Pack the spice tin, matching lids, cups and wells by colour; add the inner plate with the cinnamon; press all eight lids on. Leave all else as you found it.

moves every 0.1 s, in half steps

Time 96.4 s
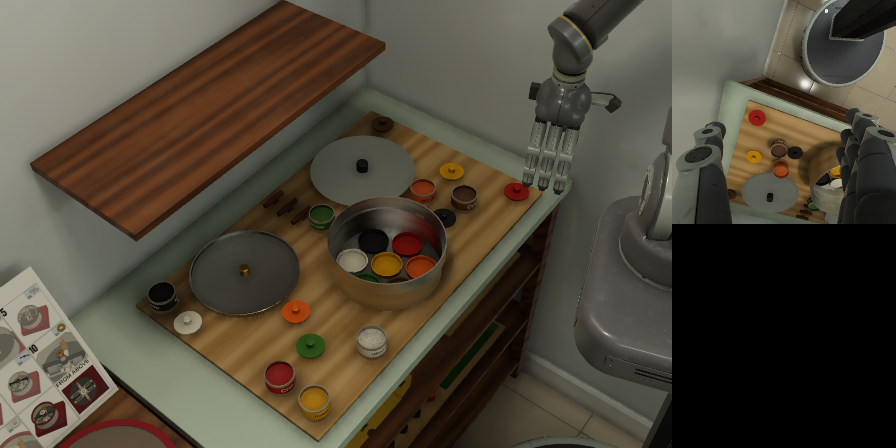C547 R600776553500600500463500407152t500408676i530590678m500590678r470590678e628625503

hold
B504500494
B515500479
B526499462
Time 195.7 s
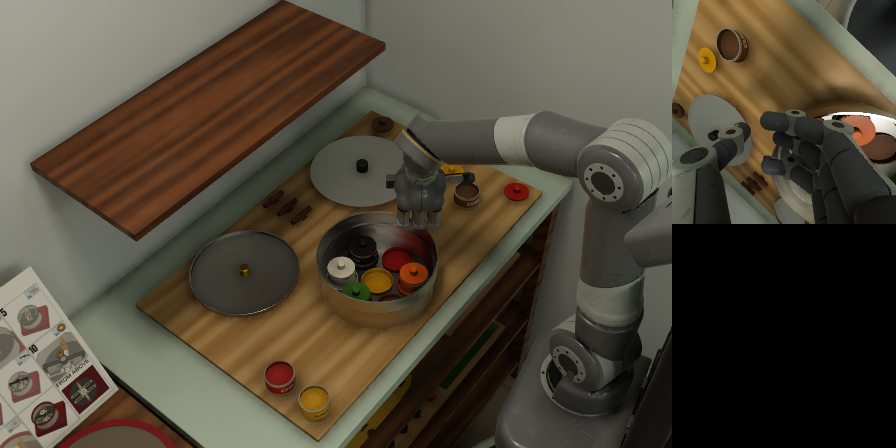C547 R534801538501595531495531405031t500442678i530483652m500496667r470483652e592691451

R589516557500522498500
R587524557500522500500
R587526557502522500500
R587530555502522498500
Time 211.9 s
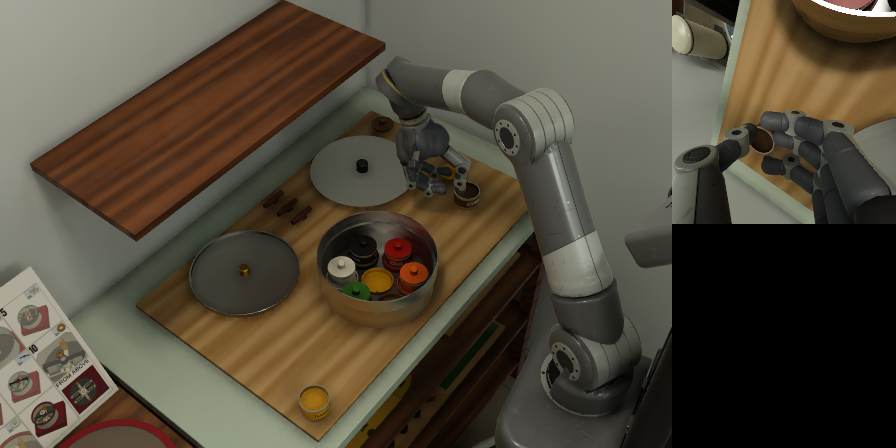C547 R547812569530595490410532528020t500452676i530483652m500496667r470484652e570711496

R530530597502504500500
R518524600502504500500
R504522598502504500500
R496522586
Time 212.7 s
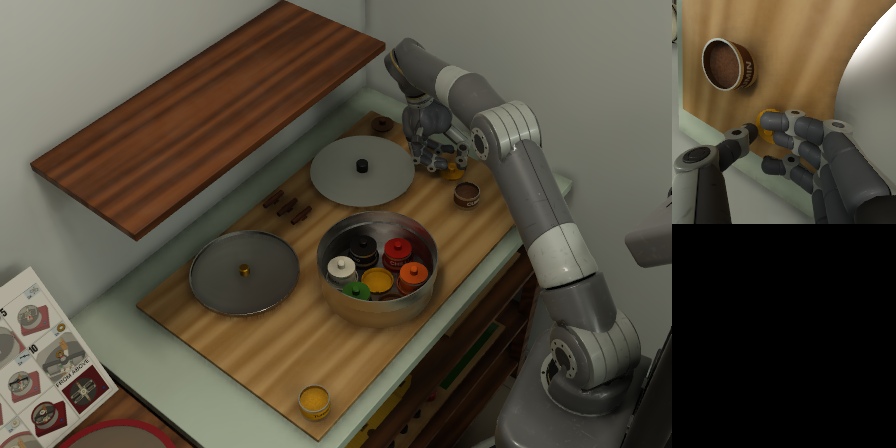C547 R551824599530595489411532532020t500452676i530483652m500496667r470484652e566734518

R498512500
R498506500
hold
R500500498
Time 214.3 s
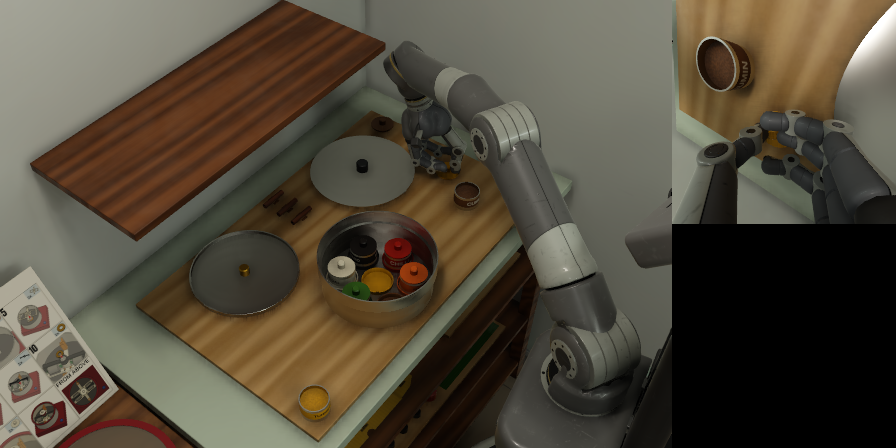C547 R551825599530595489411532533009t500468681i530483652m500501669r470484652e566734518

hold
R500490498m500491496
R503472492500502502500m500490495
R514446472502510502500e522456477
R522434449500516500500m500489493
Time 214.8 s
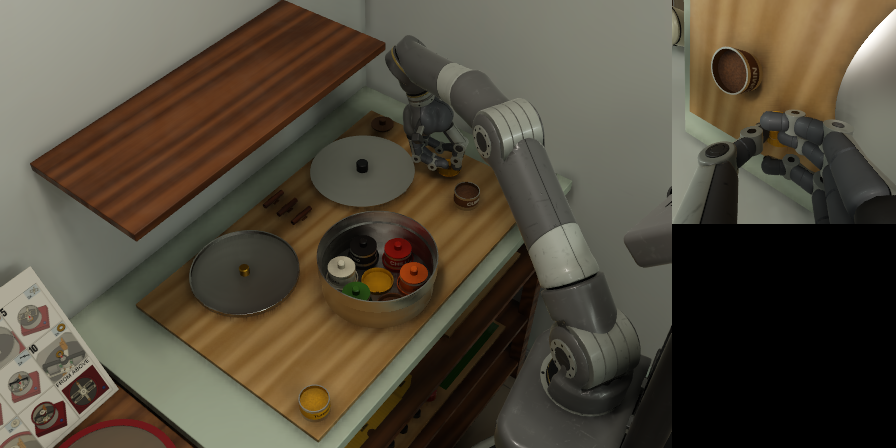C547 R552819596529595488412532535009t500469681i530483652m500502670r470484652e568730515

R521436426500520500500
R511448413500524500500
R498456405498526500500
R486464401498524500500
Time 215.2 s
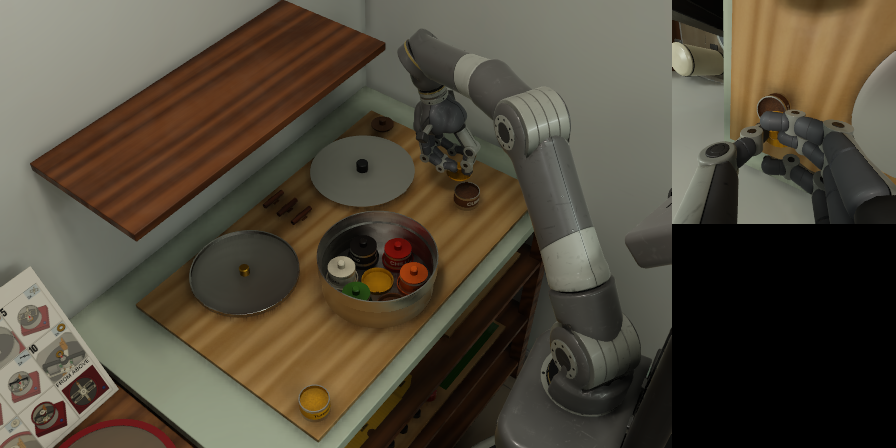C547 R555808580527595485418531548009t500469681i530483652m500502670r470484652e573714501

R474470401498524500500
R464472402498524500500
R457476405498522500500
R453478406498520500500
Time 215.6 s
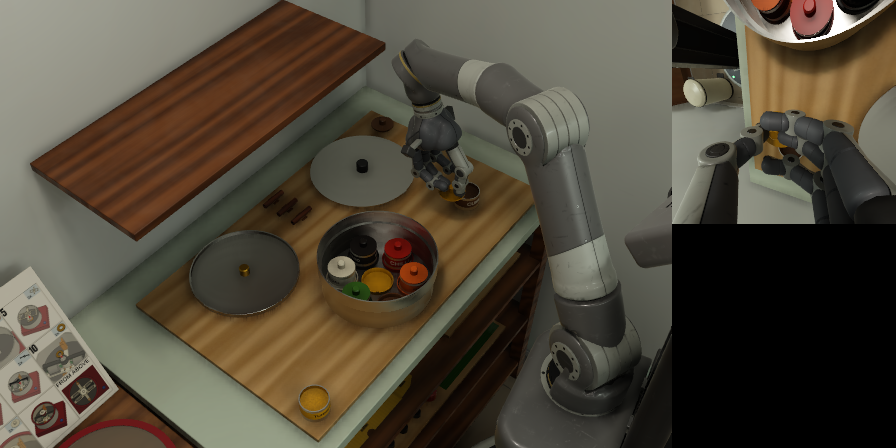C547 R547800556523595480429531564009t500469681i530483652m500502670r470484652e575704487

R449480408498520500500
R445484409498520500500
R445488409496520499500
R445490409498520500500
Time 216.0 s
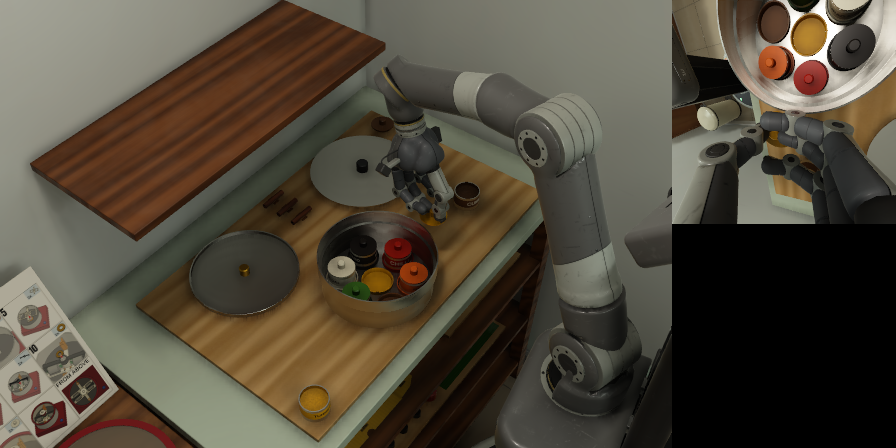C547 R537797538521595477438531572009t500469681i530483652m500502670r470484652e576699476

R444492411498520500500
R445494409498520500500
R445498409498520502500
R444500411500518502500
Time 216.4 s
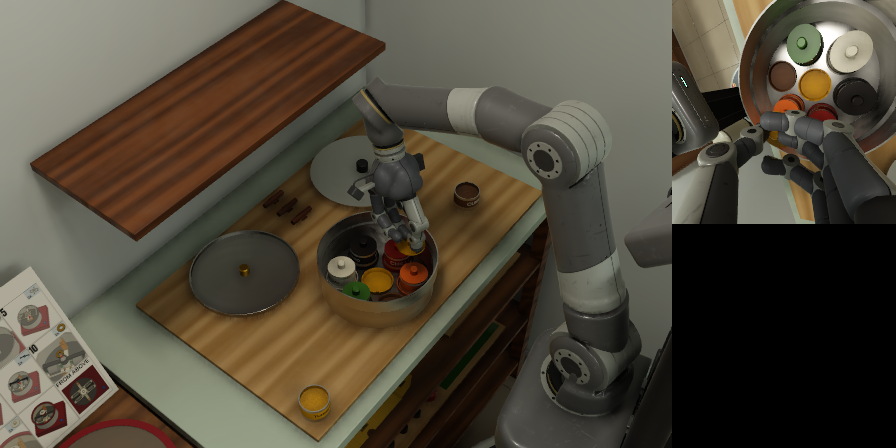C547 R523796515517595473452532582009t500470681i530483652m500502670r470484652e577696467

R444500411500518500500
R442500411498520500500
R442502411498520502500
R444506411500518502500
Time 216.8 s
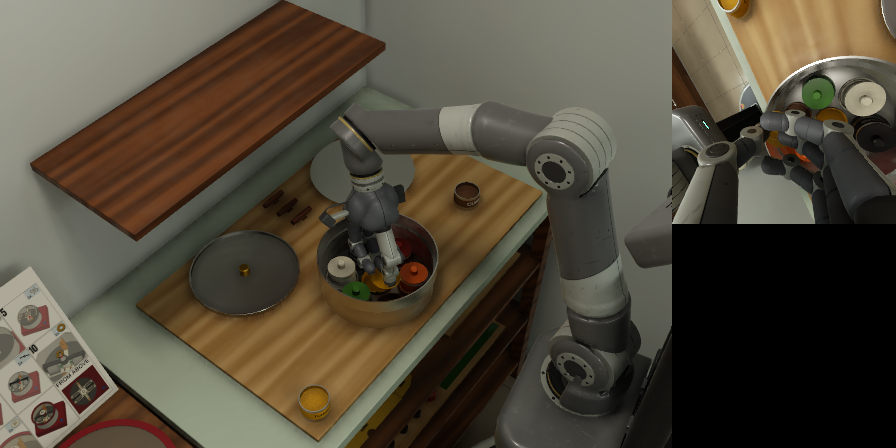C547 R510796495513595471464532588009t500470681i530483652m500502670r470484652e577695462

R444508413500518502500
R444510413498520502500
R444512413498520502500
R444516413500518502500
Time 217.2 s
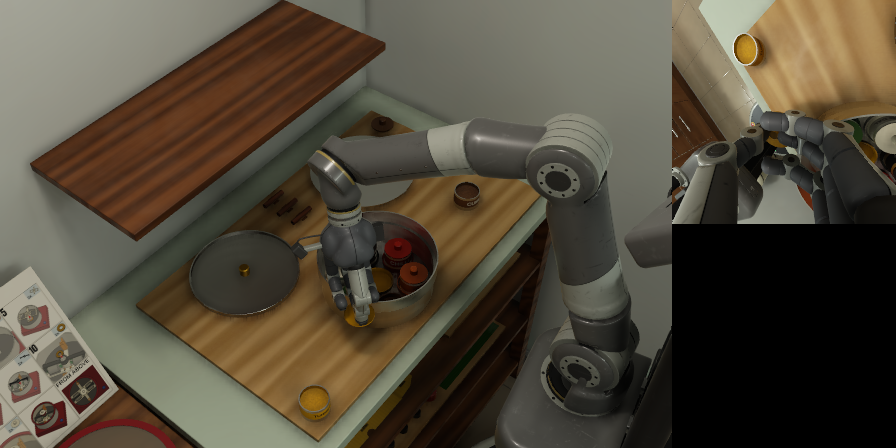C547 R499798478509595469476532592009t500470681i530484652m500502670r470484652e575695458

R444518411500518500500
R444520413500520500500
R444524415500520502500
R449526422500518502500
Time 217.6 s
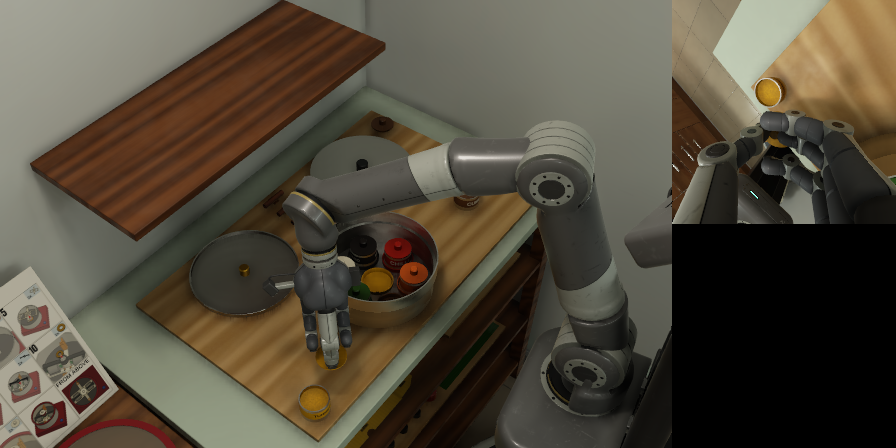C547 R485803456504595469492532595009t500470681i530484652m500502670r470484652e569696456

R460526440500512502500
R473526462500508502500
R486524482
R496520497500502502500
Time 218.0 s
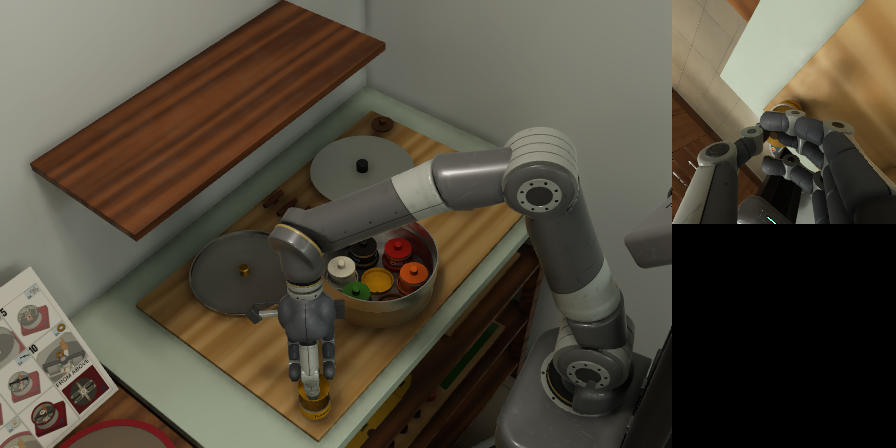C547 R479808446502595469498531595009t500470681i530483652m500502670r470484652e564698455

R500512502
R502506502
hold
R500500500
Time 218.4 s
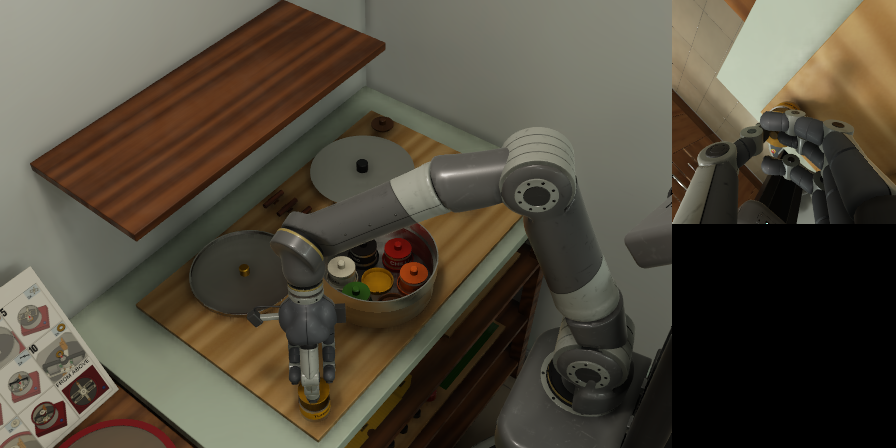C547 R478811446501595468498532595009t500470681i530483652m500502670r470484652e564698455

hold
hold
R500512500m500492496
R502522498m500487494
R500528498m500487493
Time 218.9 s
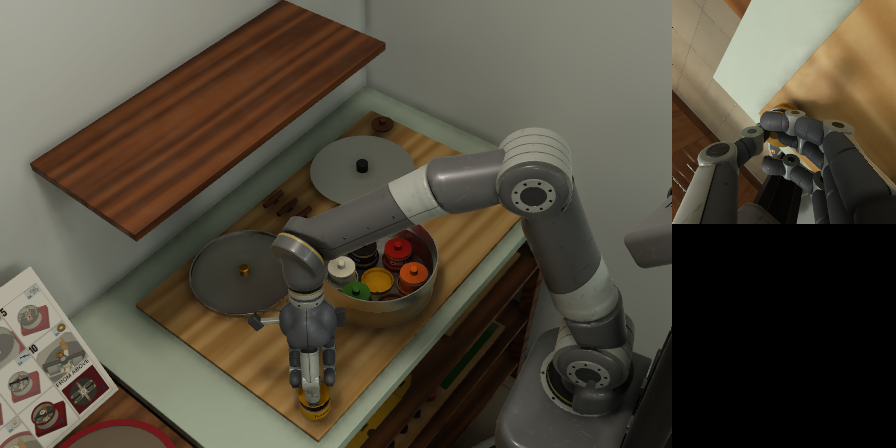C547 R479814446501595468498532595009t500470681i530483652m500502670r470484652e563698456

R500528500m500486492
R500528502504500501500m500485491
R500528502508500501500m500485491
R500538502510500501500
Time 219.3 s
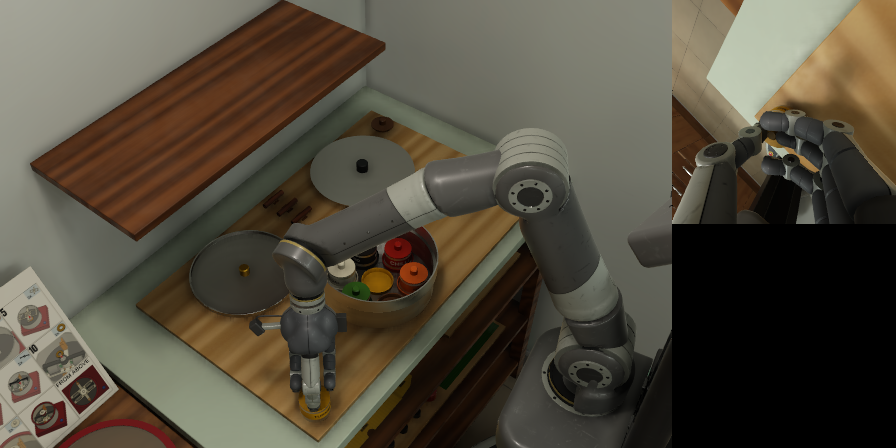C547 R478817446500595470498530595009t500467681i530483652m500499668r470484652e561699456

R501546504512500500500m500493497e488508502
R502546502m500492496
R500546500m500491495
Rm500490494
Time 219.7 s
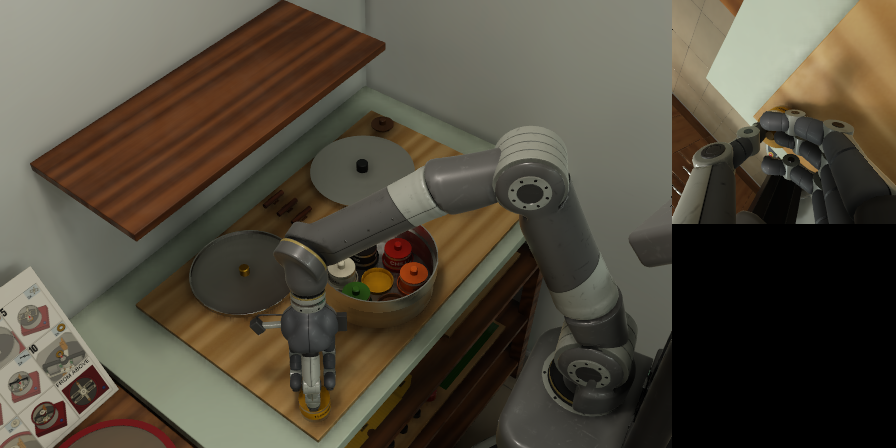C547 R478817446500595469497531595009t500465680i530483652m500497668r470484652e561699457

Rm500489493
R502542498m500488493
R502532498
R501518496510502497500
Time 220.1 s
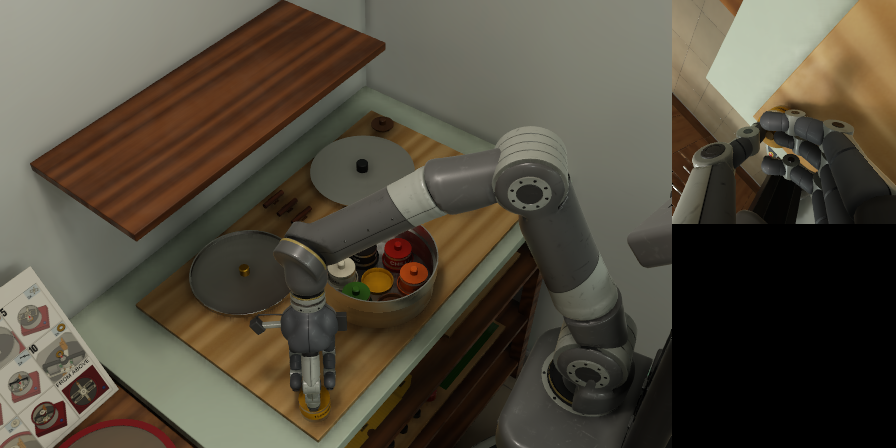C547 R478817446500595469498531595009t500465680i530483652m500497668r470484652e561699457

R501502496507500497500
R501486496504500499500m500498498
R503476496502500500500m500496496
R502474498m500492494
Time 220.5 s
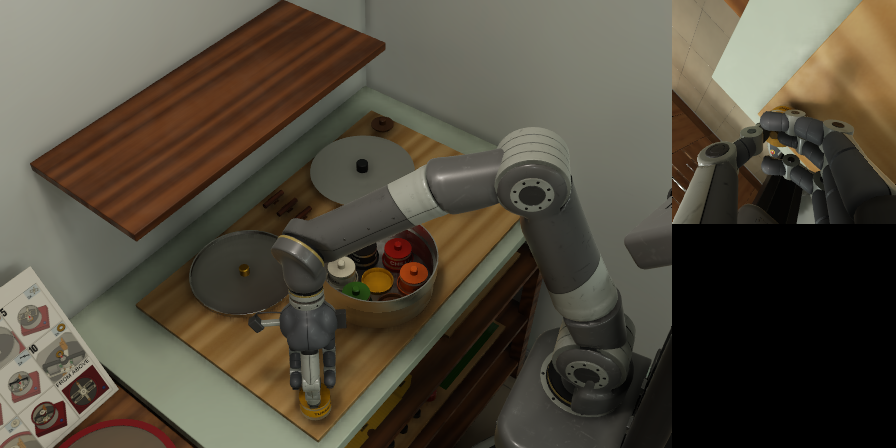C547 R479814446501595468498532595009t500470681i530483652m500502670r470484652e563699456

R500484500m500487491
R498494500500500500500m500486491
hold
hold
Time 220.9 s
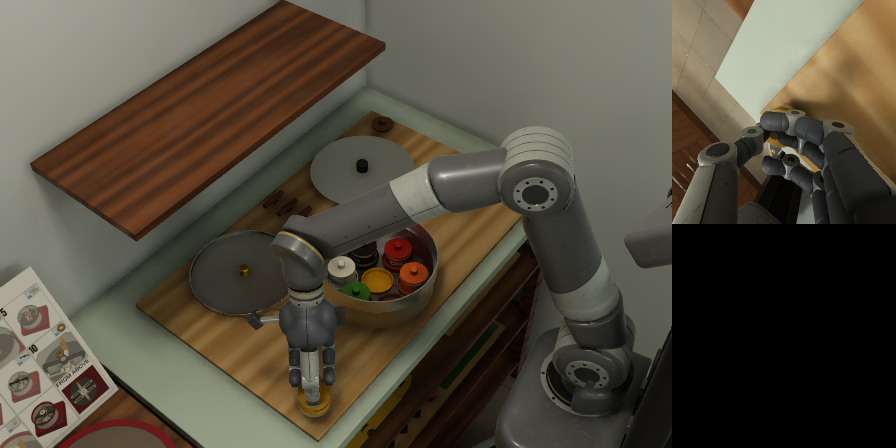C547 R478812446501595469498531595009t500470681i530483652m500502669r470484652e564698456

hold
R502506500
R502514500
R500516500
R500516500
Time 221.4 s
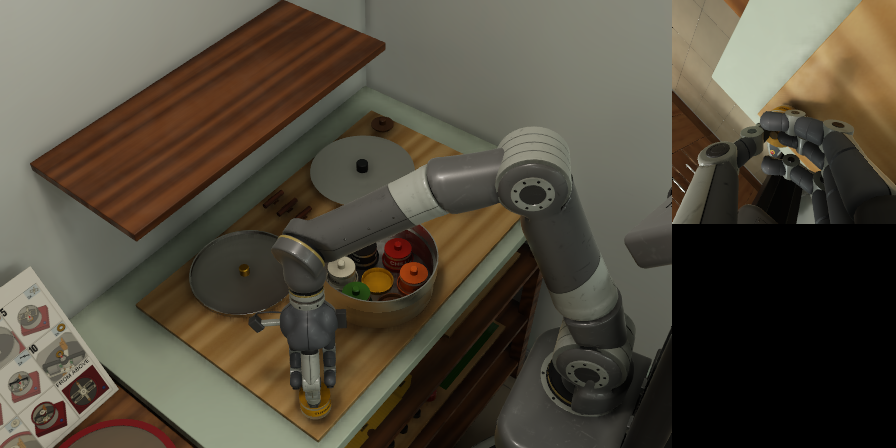C547 R479815446501595469498531595009t500470681i530483652m500502669r470484652e563699456

R500510500
hold
hold
Rt500490499m500492497
Rt500481499m500489496
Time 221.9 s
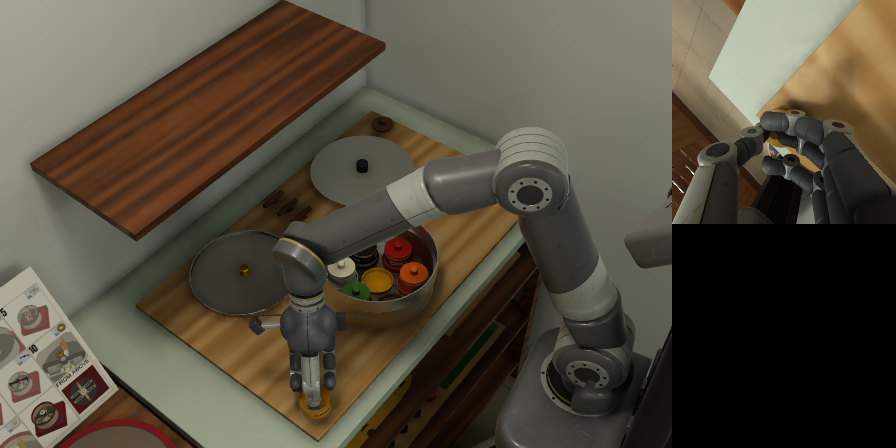C547 R479816446501595469498531595009t500470681i530483652m500502669r470484652e562699457

Rt500482498m500489496
Rt500482497m500489495
Rt500480497m500494497
Rt500489499m500500499
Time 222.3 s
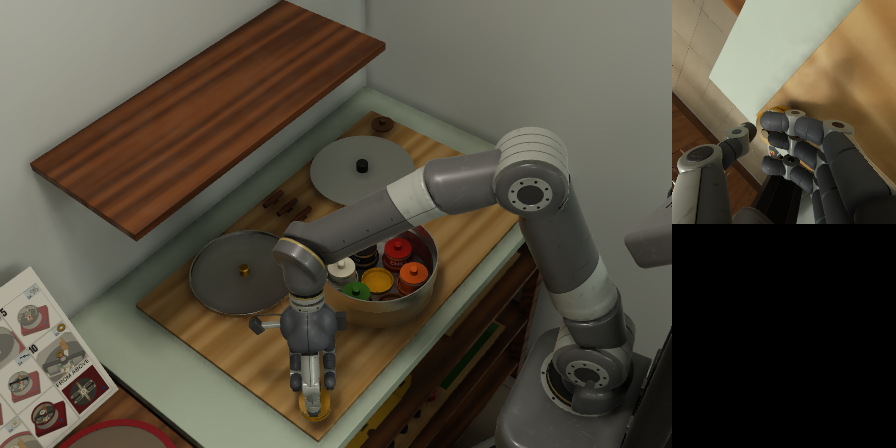C547 R479816446501595469498531595019t500447678i530483652m500489664r470484652e562699457

Rt500495500m500508503
Rt500501501m500511504
Rm500512505
Rm500512505
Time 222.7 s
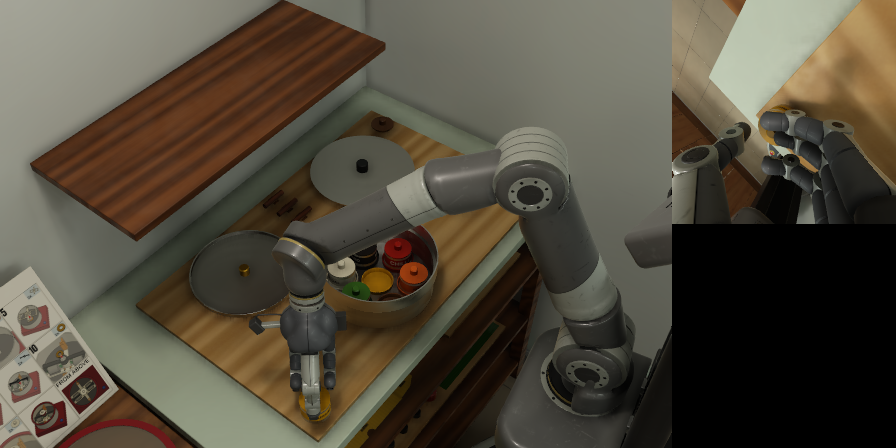C547 R479816446501595469498531595032t500442679i530483652m500497667r470484652e562699457

Rt500503499m500504502
Rt500507498m500496499
R500502500t500508498m500493497
R500506502t500507498m500494498
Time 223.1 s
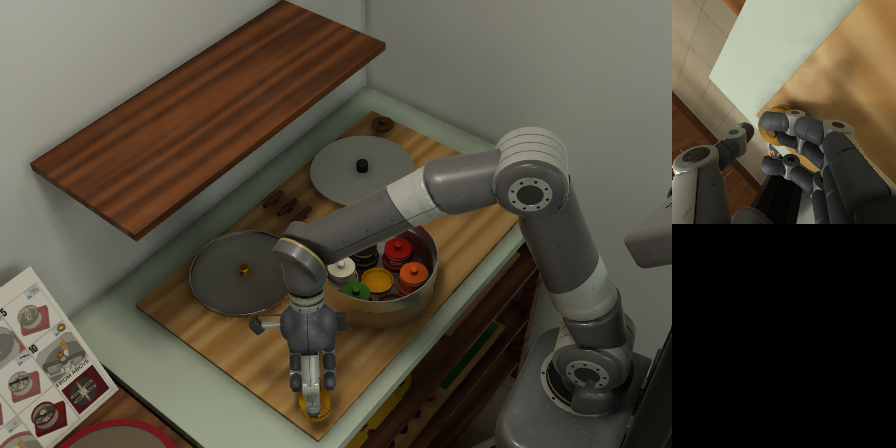C547 R479816446501595469498531595031t500447678i530483652m500501669r470484652e562699457

R499512504t500505499m500496499
Rt500503499m500498499
hold
hold
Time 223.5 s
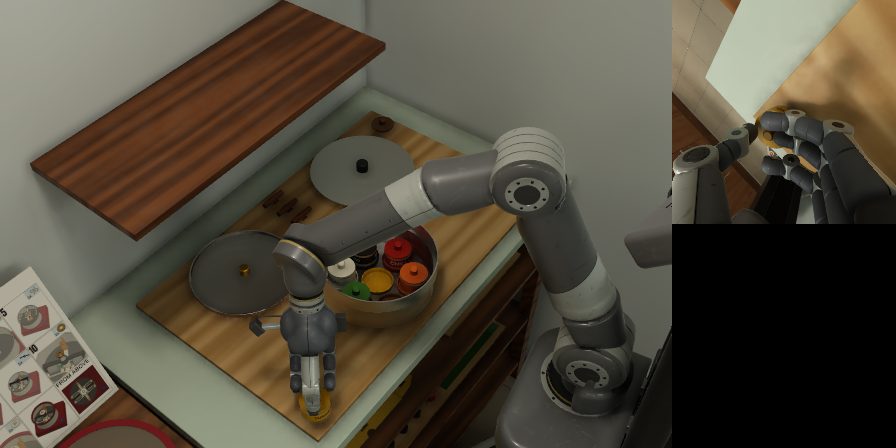C547 R479818446501595468498532595021t500452676i530483652m500496667r470484652e561699457

Rt500513500
Rt500516502
Rt500516502
Rt500516501
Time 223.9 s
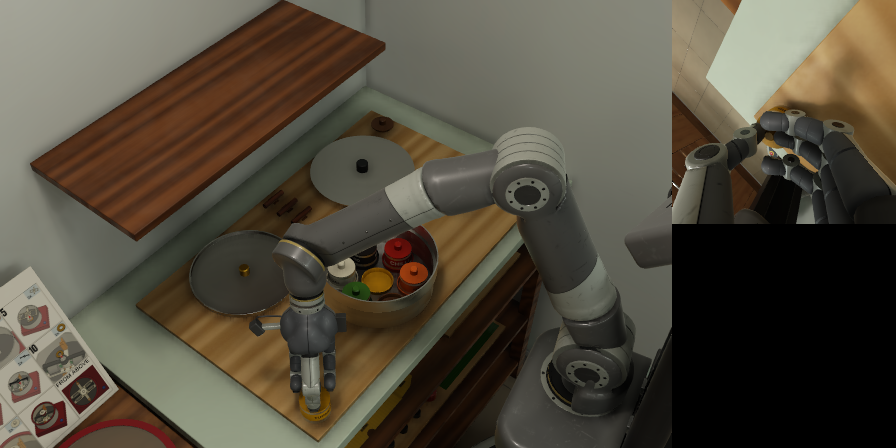C547 R479817446501595468498532595011t500463678i530483652m500497667r470484652e561699457

R500502502t500516501m500498500
Rt500518500m500496499
Rt500519498m500493497
Rm500490495
Rt500517497m500487493
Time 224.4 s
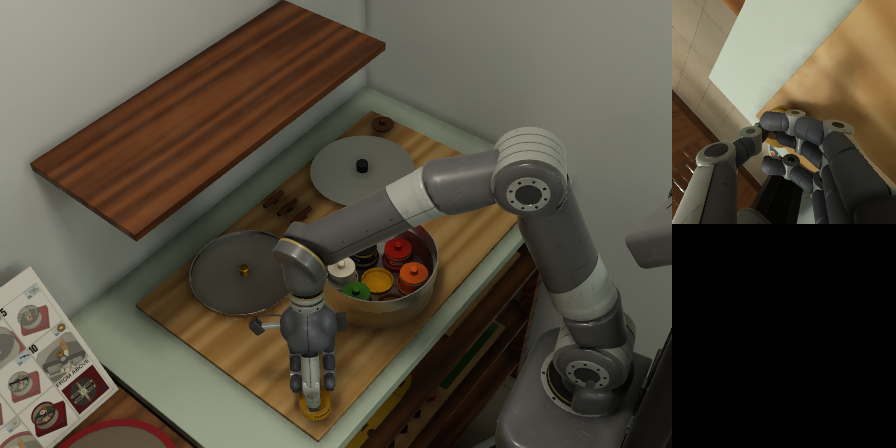C547 R479817446501595468498532595009t500468681i530483652m500500669r470484652e561699457

Rm500486491
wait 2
R501494506
R504478513502502500500
R514458530502508500500
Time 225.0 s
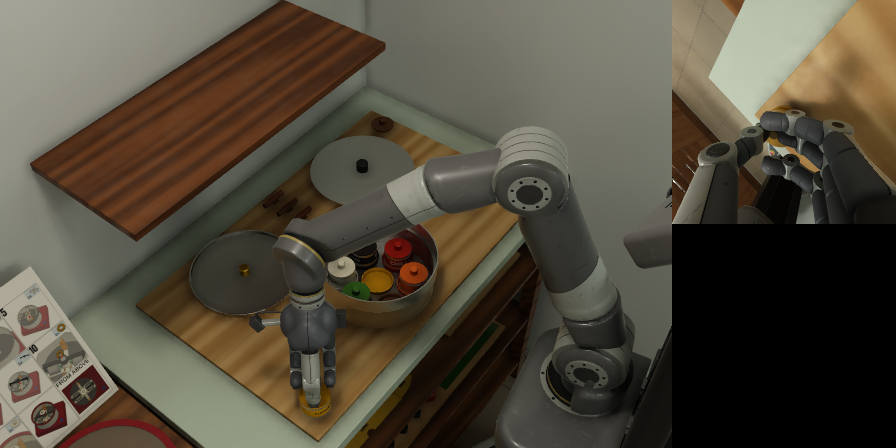C547 R479815447501595468498532595009t500470681i530483652m500502670r470484652e563699457

R525446550500514500500
R533446565500518500500
R536448574500518500500
R537448576500518498500
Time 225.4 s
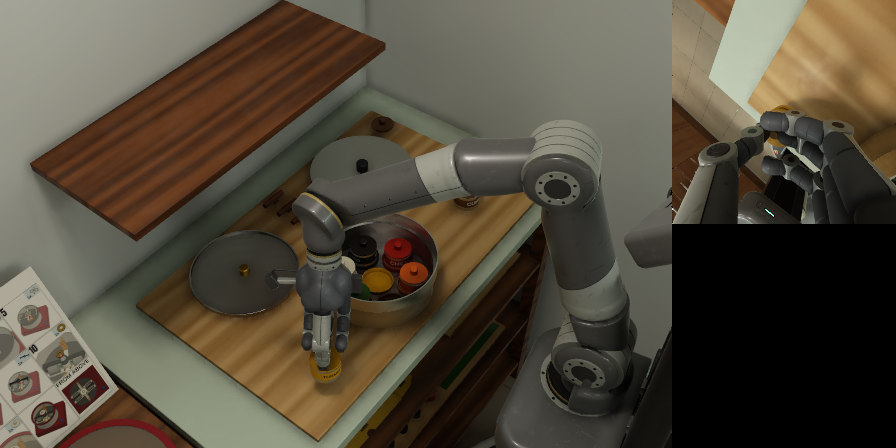C547 R484804459496595469509532594009t500470681i530483652m500502670r470484652e573695455

R537448580500520498500
R537452580500520498500
R539456580500520498500
R540464585500520500500
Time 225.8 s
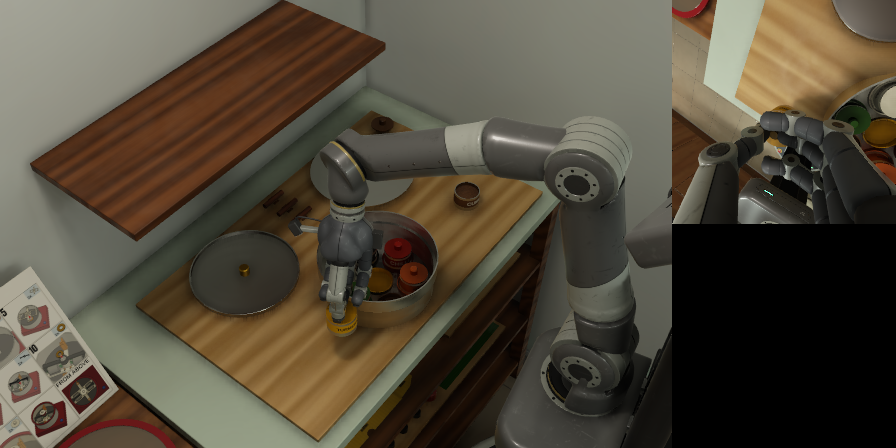C547 R494792478492595470525531592009t500470681i530483652m500502670r470484652e581693454

R540474587500520500500
R542484589500520498500
R541494591500520498500
R543500591500520500500
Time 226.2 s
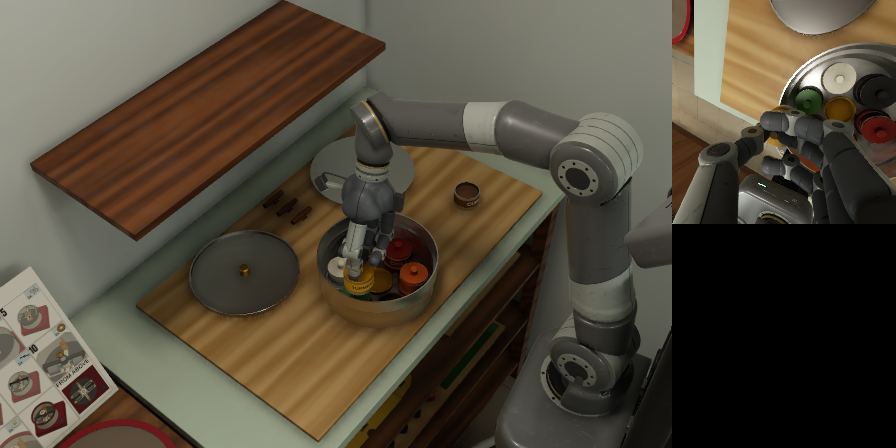C547 R503788498487595471539532586009t500470681i530483652m500502670r470484652e583693457

R542502589500520500500
R537504578500518500500
R529506563500514498500
R520508541500508498500
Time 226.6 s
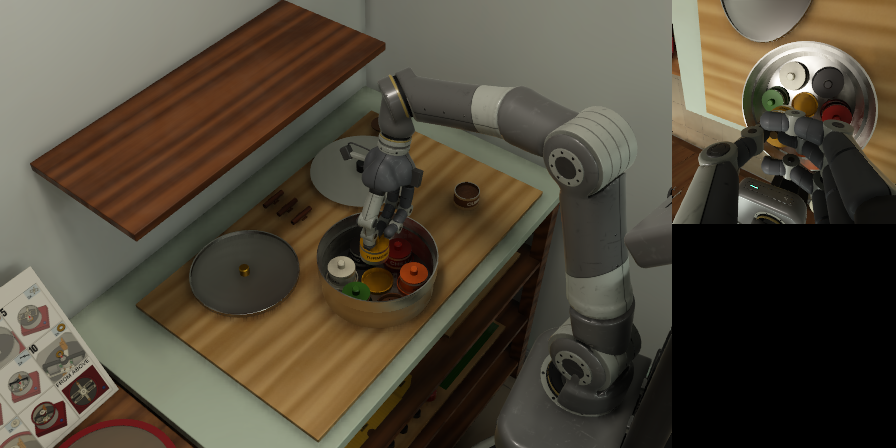C547 R510789514483595473550532581009t500470681i530484652m500502670r470484652e582694461

R509510520502504500500
R503508507502502500500
hold
hold
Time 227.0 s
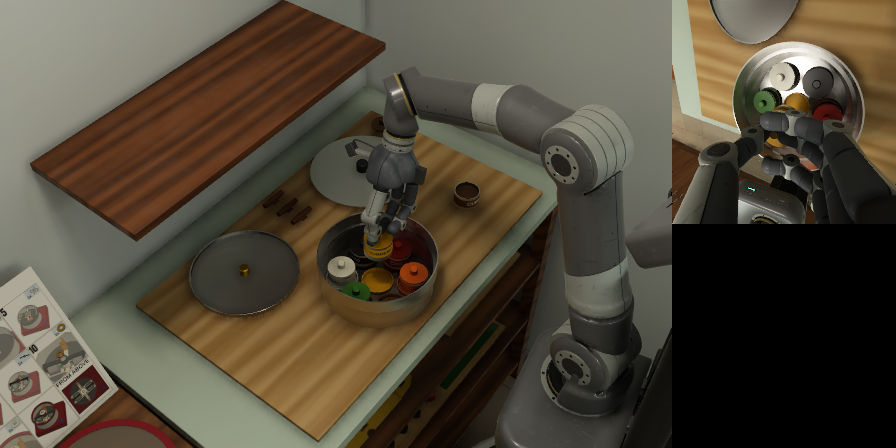C547 R512791518483595473552532579009t500470681i530483652m500502670r470484652e582694463

hold
hold
R498514500
R498530500
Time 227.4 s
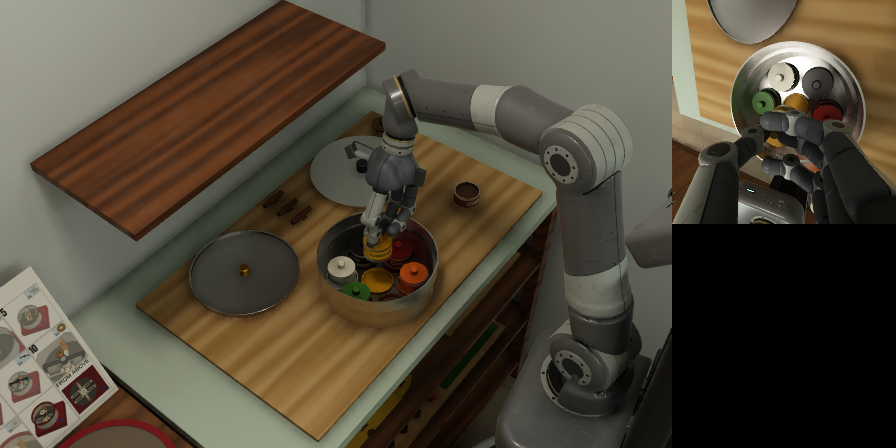C547 R512792518483595474552531579009t500470681i530483652m500502670r470484652e582694463

R498548500
R500560500
R500566500
R500564500
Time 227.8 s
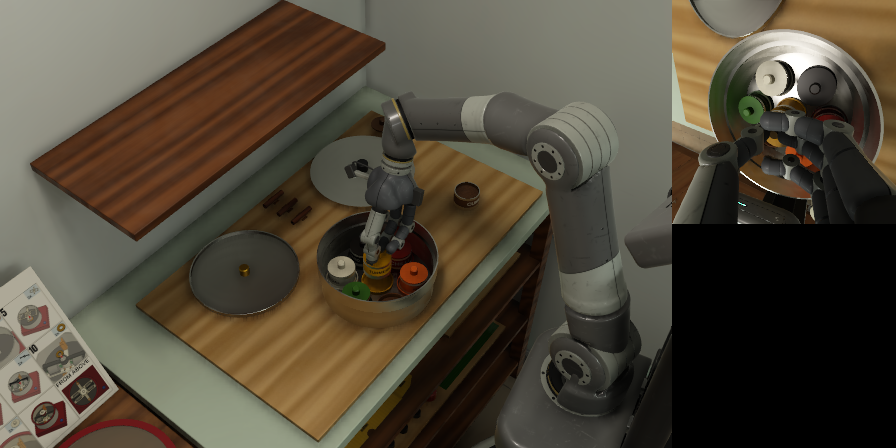C547 R512805518483595473552532579009t500470681i530484652m500502670r470484652e578696466

R500552500
R502536500
R502526500
R500520500
